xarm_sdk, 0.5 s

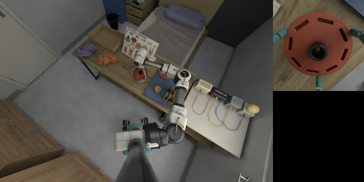R 647 -107 878, 0 -1 -100, -86 51 0, 157, tips 0 -86 200, 73 42 201, -72 42 202. Base. Camera 76 -12 1834, 36 -3 -93, -10 -100 0
arm.set_servo_cartesian([647.4, -106.7, 878.0, -179.9, -0.4, -120.9])
arm.set_gripper_position(762)
arm.move_thumb(0.0, -85.9, 200.5)
arm.move_index(73.4, 42.4, 201.4)
arm.move_middle(-72.4, 42.2, 201.6)
base.move(0.0, 0.0, 0.0)

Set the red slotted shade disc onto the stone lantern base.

arm.set_servo_cartesian([647.4, -106.6, 873.7, -179.9, -0.3, -120.9])
arm.set_gripper_position(690)
arm.move_thumb(0.0, -51.8, 204.5)
arm.move_index(31.1, 14.4, 204.4)
arm.move_middle(-31.5, 14.9, 204.5)
base.move(0.0, -0.1, 0.0)
